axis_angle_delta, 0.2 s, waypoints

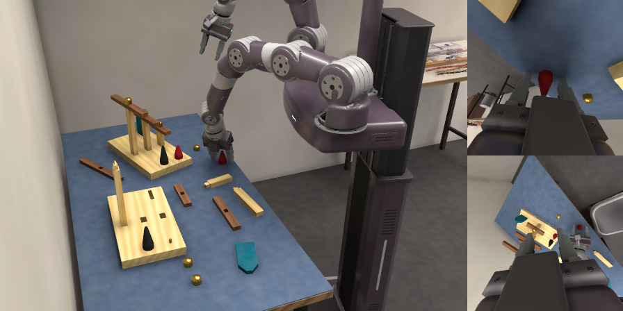R 353 -397 364, 28 -20 -94, -89 31 -33, 48. L 329 -249 25, -18 -33 -93, 89 -45 -1, 56. Base. Camera 436 1234 845, -9 -87 -48, -99 10 -1

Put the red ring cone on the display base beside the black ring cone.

right position: 0.0 0.0 0.0; rotation: -0.29 -0.95 0.10 0.1
left position: -0.1 -0.3 -0.7; rotation: -0.79 -0.56 0.25 0.3
base: 0.0 0.0 0.0
